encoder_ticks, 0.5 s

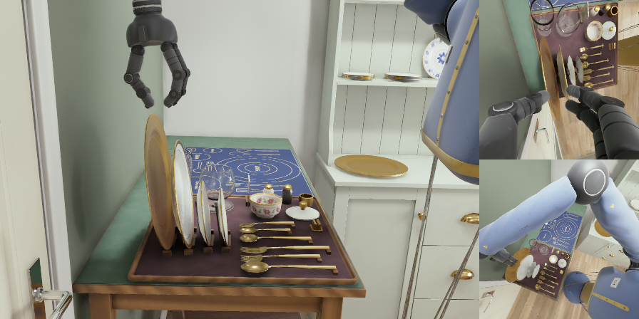R joints 126 -6 -131 78 -52 51 -1, 803 164 356, -13 1 -99, -99 6 13, 29, tips 0 -29 177, 15 23 178, -15 23 178. Torso joints 892. Base. Camera 474 1110 510, 15 -95 -28, -99 -16 3
3484,1982,553,2940,1457,2631,2040,29,0,-29,177,15,23,178,-15,23,178,892,0,0,2048

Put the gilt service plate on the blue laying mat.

3446,1945,559,2847,1361,2649,1798,19,0,-25,176,15,23,178,-15,23,178,892,0,0,2048
